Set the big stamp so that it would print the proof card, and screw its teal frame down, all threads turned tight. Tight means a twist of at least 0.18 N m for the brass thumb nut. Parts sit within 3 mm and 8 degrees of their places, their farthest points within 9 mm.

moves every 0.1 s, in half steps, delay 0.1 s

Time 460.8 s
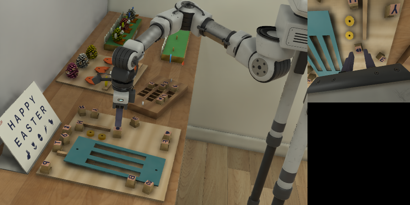C529 R498697572500600500498500600030e548621646

hold
hold
R500508500
R500516500
R500528500500498500500
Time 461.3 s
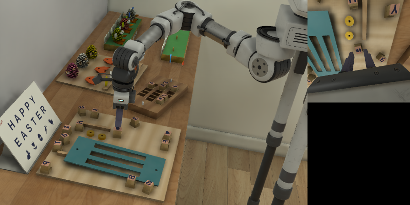C529 R498698572500600500498500600030e548621646

R500534500
R500530500
R500520500
R500510500
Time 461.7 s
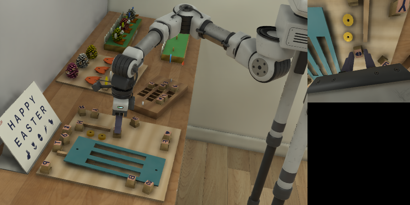C529 R498704572500600500497500600030e547625646

hold
hold
R500500500500500500480
hold
hold
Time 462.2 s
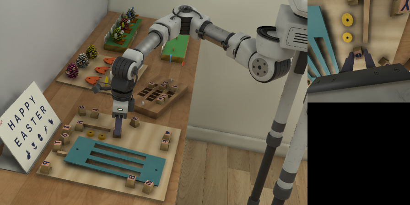C529 R498705573500600500497500600030e547625646

hold
hold
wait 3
R500486500
R500470502500502500500
